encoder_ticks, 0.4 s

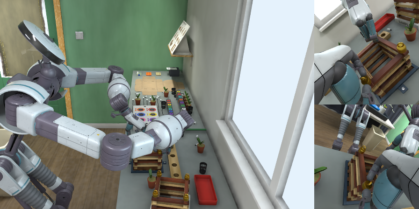R joints 107 29 -87 79 118 -95 -104, 698 -63 118, 1 2 -100, -90 44 0, 13, tips 24 34 133, 26 82 135, 9 54 92. L joints 101 50 -89 135 40 -79 76, 569 66 117, -1 0 -100, -97 24 1, 13, tips 24 -34 133, 26 -82 135, 9 -55 93. Torso joints 442. Base. Camera 602 -1278 976, 5 91 -42, 100 -4 3
3265,2381,1060,2951,3391,970,870,13,24,34,133,26,82,135,9,54,92,3203,2612,1032,3588,2505,1153,2913,13,24,-34,133,26,-82,135,9,-55,93,442,0,0,2048

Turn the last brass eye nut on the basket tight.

3313,2315,984,2922,3361,843,619,13,24,33,132,26,82,135,9,54,92,3176,2516,1054,3582,2483,877,3216,14,24,-35,133,26,-82,135,9,-55,93,442,0,0,2048
